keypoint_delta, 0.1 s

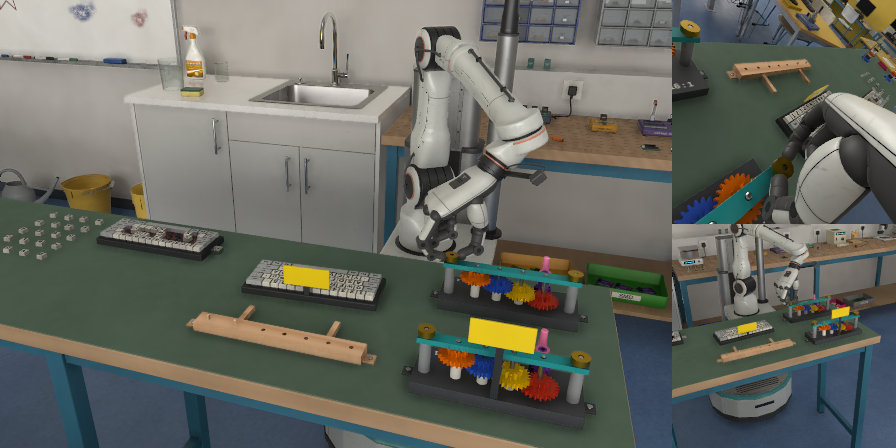R 230 569 1068, 0 100 -1, -99 0 -17, 11, tips 26 43 154, 26 87 156, 9 64 89, -14 61 80, -31 60 73. Base. Camera 1513, 0 41 91, 100 0 0

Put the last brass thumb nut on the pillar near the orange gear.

R501501499489499492512499514t500509496i501492496m500499501r500500500l501500500 B500500500
